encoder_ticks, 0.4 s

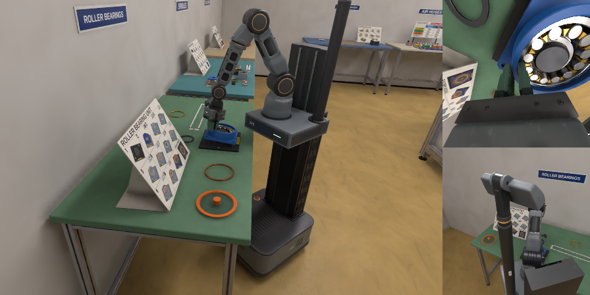R joints 25 24 136 9 12 58, 369 -138 91, 14 -3 -99, -99 4 -14, 12. Torso joints 585. Base. Camera 1133 857 677, -56 -67 -49, -78 62 5
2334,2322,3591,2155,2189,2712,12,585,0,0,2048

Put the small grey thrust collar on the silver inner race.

2326,2340,3565,2098,2228,2775,0,586,0,0,2048
